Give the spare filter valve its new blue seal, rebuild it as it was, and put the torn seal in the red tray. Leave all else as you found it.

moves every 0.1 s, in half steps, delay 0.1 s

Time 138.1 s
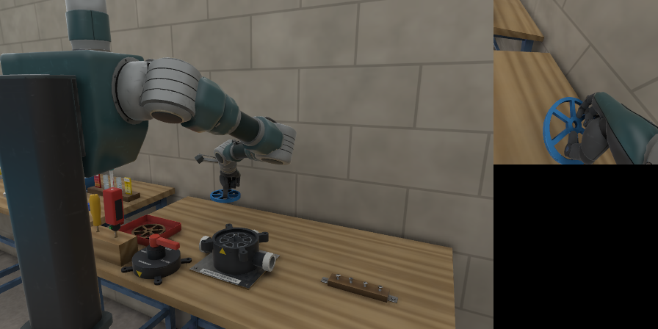C514 R481609569499600500503500600016t517525607i518567608m506544567r490541559l479541553e518541472

B459522455
B453526448
B453526449
B460522457
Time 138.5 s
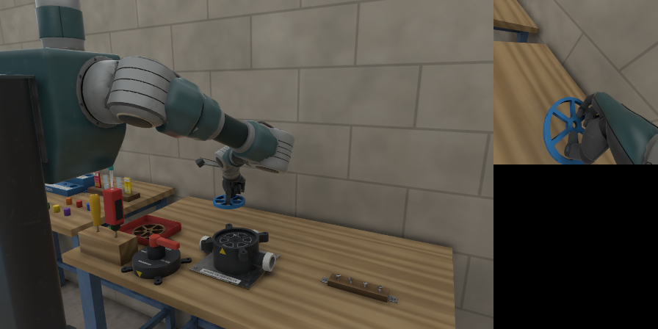C514 R485608548500600500515500599016t517525607i518567608m506544567r490541559l479541553e511541448

B472515469
B488507485
R504502505500500500500
hold
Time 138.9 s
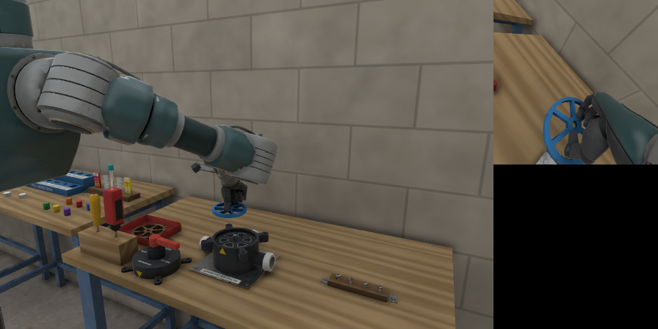C514 R487608531500600500525500597016t517525607i518567608m506544567r490541559l479541553e502541430

hold
R493496496
hold
hold
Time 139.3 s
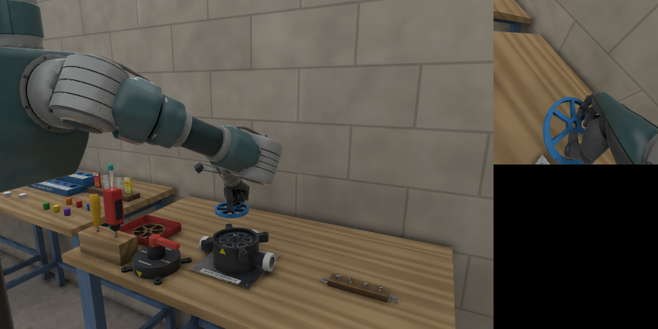C514 R488609533499600500524500597016t517525607i518567608m506544567r490541559l479541553e503541431

hold
hold
hold
R500496477500504500500
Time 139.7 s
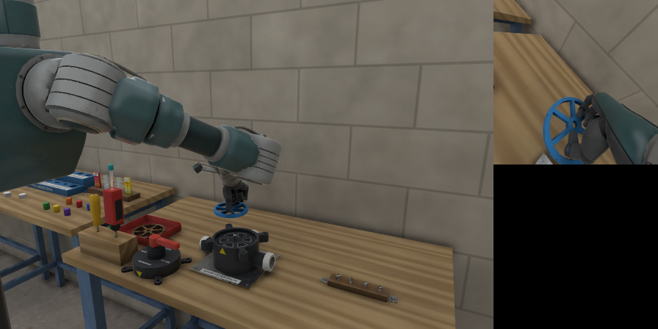C514 R488609532500600500525500597016t517525607i518567608m506544567r490541559l479541553e503541430

R502492453500508500500
R506492427500512500500
R509490410500516500500
R509490401498518499500
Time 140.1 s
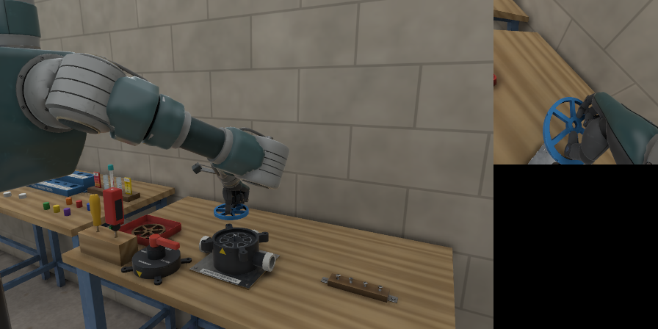C514 R488608524500600500530500596016t517525607i518567608m506544567r490541559l479541553e507541422

R508488400498518499500t500503498i501495498m500500499e532492421
R508490400498516499500m500500498r500501499l500500499e528488424
R507490405498516499500t500504498i501494498r500501498e524486424
R506492415497516501500i501493497m500501498l500501498
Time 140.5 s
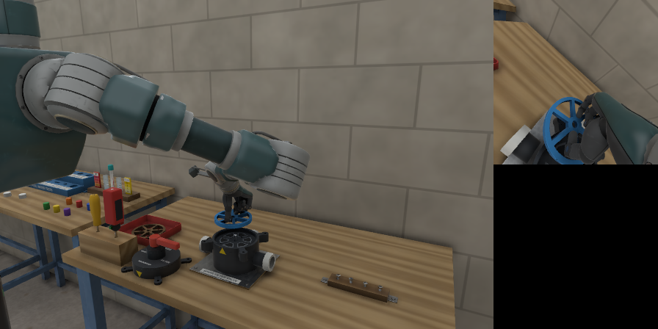C514 R491606502500600501542499591016t518525607i518567608m506544566r490542559l479541553e514540405

R506496431499512502500t500505498i501492497m500501498r499501498
R502512457500508500500
R501524482t499503498i500494498
R498518496t499501498i500496498
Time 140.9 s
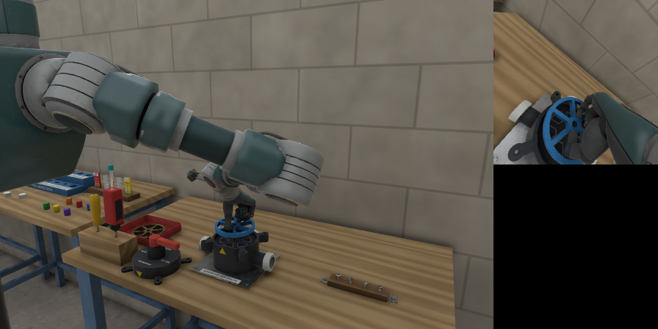C514 R493606488500600501550499586016t518525607i518567608m506545563r490543557l478542551e517539393

Rm500499502r500499501l501499501
Rr500499502l501499502
Ri501496499m500500502
hold
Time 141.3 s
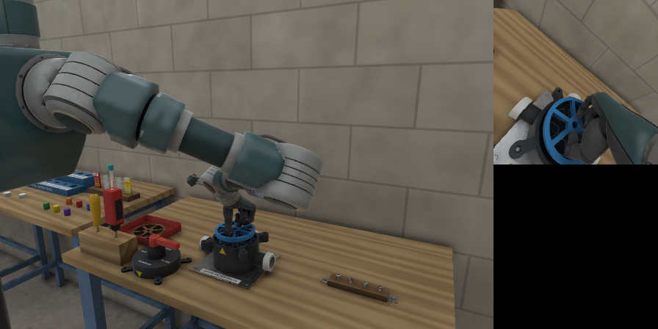C514 R493608487500600500550500586016t517524606i517566608m506544565r490542558l479541552e516540393

R497500501
R497502501499500502500
R500504500497500505500
R501506498496500507500
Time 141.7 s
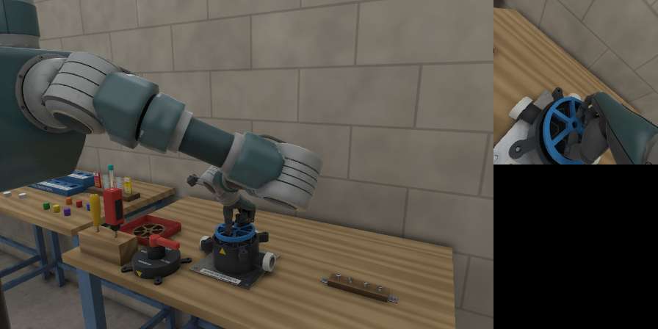C514 R493609487500600500550500586016t517524606i518567608m506544566r490542559l479541553e516540393

R501512498497500505500
R498518499498500503500
R498524499
R498520499
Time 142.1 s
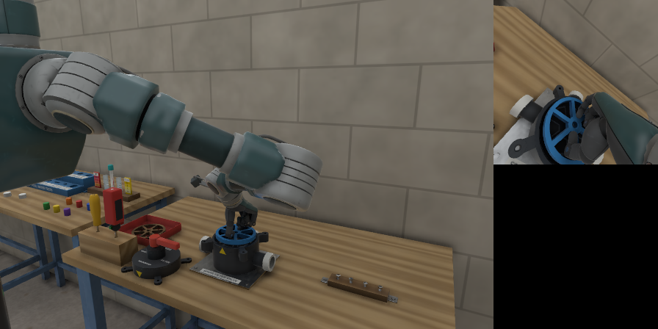C514 R493611487495600498550504586016t517524606i518567608m506544566r490542559l479541553e516540393

Rt499503500m500500501
Rt500503500i501495499m500499500
R498510499t500504499i501494498m500500499r500501499l500500499
Rt500505499i501493498m500501498r500501498l500501499
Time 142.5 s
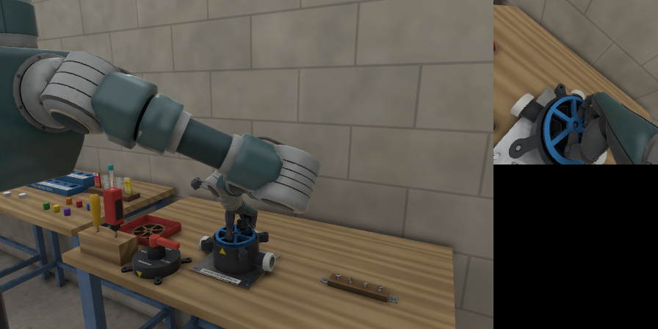C514 R493613487495600498550504586016t517524606i518567608m506544566r490542559l479541553e516541393

R498512499t500511497i501488495m500500499r500500499
R498514499t501519492i503481490
R499516497t502524489i505477486
R499516497m500501499r500501499l500500499
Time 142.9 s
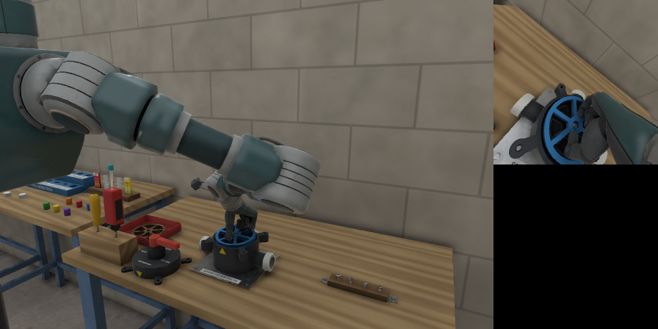C514 R493613487495600498550504586016t517524606i517567607m506544565r490542557l478542552e515541393

R498518499m500501498
hold
R498516499r500500499
R498516499
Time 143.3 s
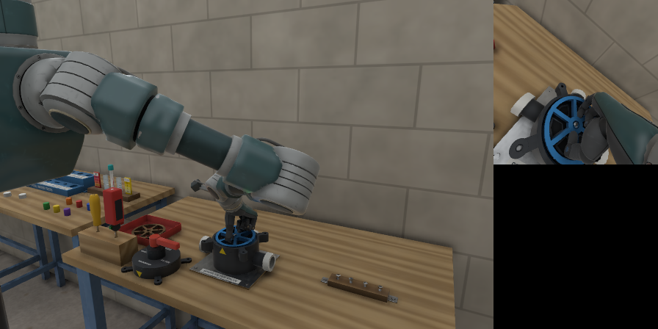C514 R493614487495600498550504586017t517524606i517567607m506545563r490543557l478542551e515542394

R500518500
hold
R500516500
hold
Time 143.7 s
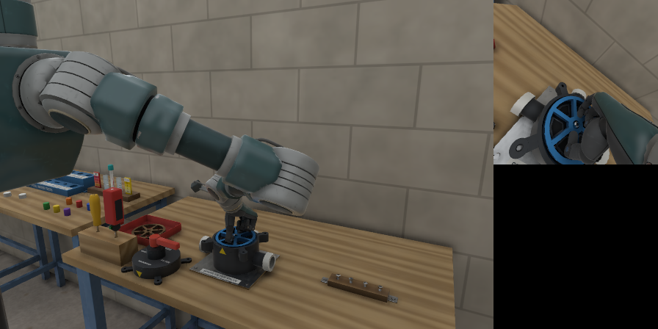C514 R493614487495600498550504586017t517525606i517567608m506545563r490543556l478542551e515542394

hold
R500518500t502525489i505475485
R500524500t502526489
R498528499t503526489
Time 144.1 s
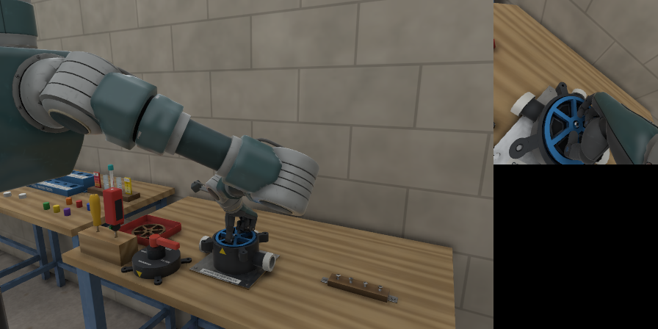C514 R493615487495600498550504587016t517525605i517567608m506545563r490543556l478542551e515542394

R500530500i505474484
R500532500i505474483
R500536500
R501538498
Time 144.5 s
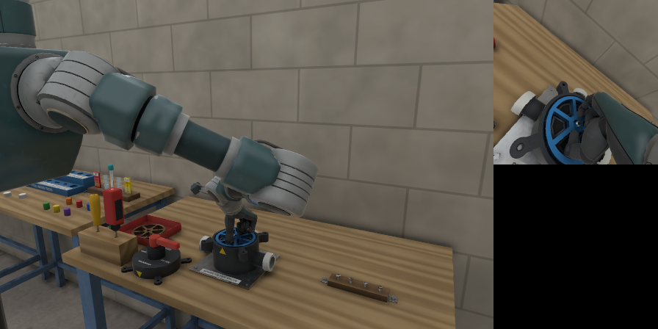C514 R493616487495600499550503587016t517525604i517568608m506545563r490543556l478542551e515543394

R501538498
R501538498
R501540498
Ri505475486
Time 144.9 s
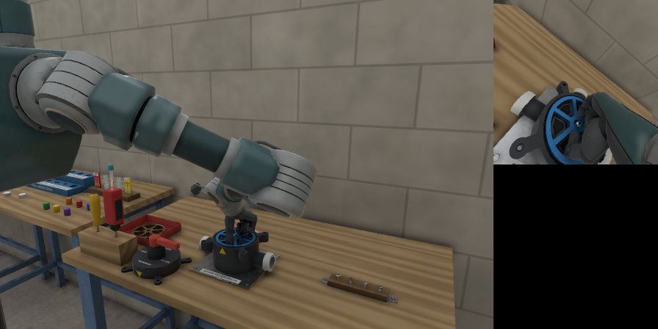C514 R493616487495600500550503587017t517525604i517567607m506545563r490543556l478542551e514543394

hold
hold
hold
R498504503
R497504501t502520494i504480491
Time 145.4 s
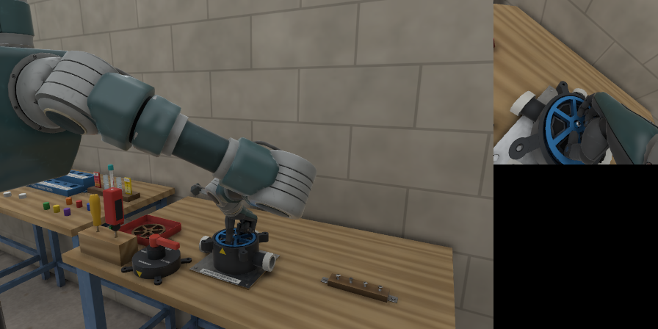C514 R493616487496600500550502587017t517524605i518567606m506545563r490543556l478542551e514543394

Rt501507498i501493497
Rt500499499i500501499
R497508501t500498499i500502499
Rt500497500i500502500
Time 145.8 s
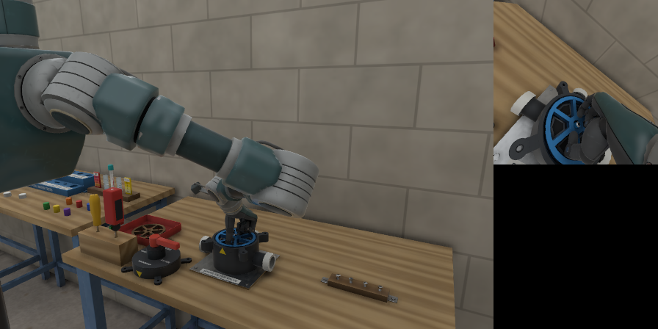C514 R493616487495600498550504586017t517524606i517567607m506545563r490543556l478542551e515543394

Rt500497500i500503501
Rt499494501i499509501m500499502r500499501l500499501
Rt498493502i498512501m500499505r500498504l500500503
Rt499492503i498512502m500498507l501499503
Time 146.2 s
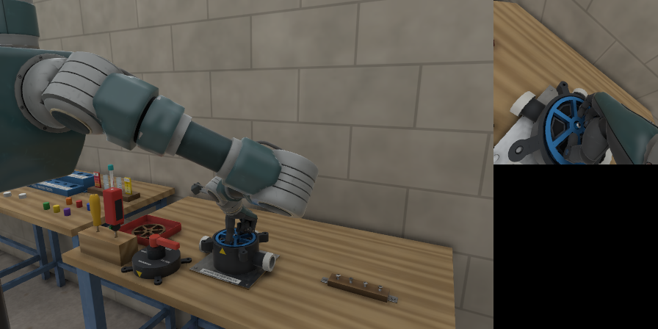C514 R493616488495600498550504586022t517520605i518569606m506545563r490543556l478541551e515543394

Rt499492502i498512502m500499507r500499507l501498506
Rt499491501i498512502m500500506
Rt499492501i498511502r500500504l500500503
R500506500i499510502r500500502l500500502
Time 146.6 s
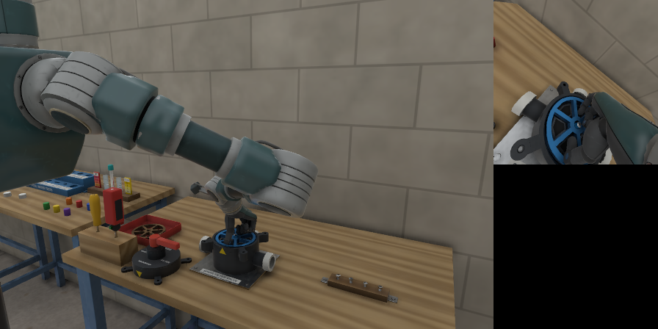C514 R492616487495600498550504586030t515515608i516576606m506543572r490540564l478539557e515543394

R500494500t500496500
R502478501t500497500
R502464501t501503500i499500500
R498460499t501510499i501490498m500500499r500500499l501500499
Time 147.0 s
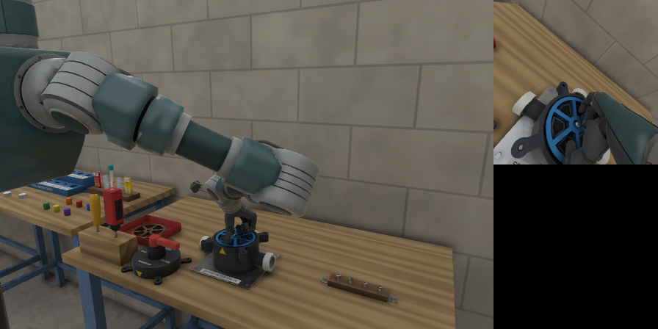C514 R493614487495600498550504586039t515510608i515584608m506544574r490540566l478539559e515542393

R497472498t501513498i502485497m500500497r500500497l501500497
Rt500503500i500497500m500500501r500500501l501500500
Rt500497499i499504501l500500502
Rr500500502l500500502
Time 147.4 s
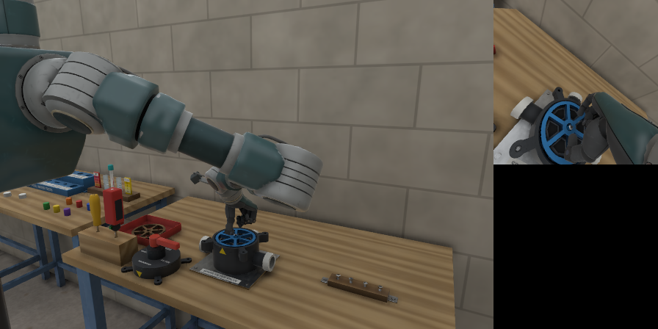C514 R493608487495600498550504586022t516521607i517572606m506543572r490540564l479539558e516540393

hold
Rt501498504i500503506m500500504r500500501
Rt503491512i500512514m499502520r500498512l501499504
Rt500482516i502521516m498522542r498509538l501501526
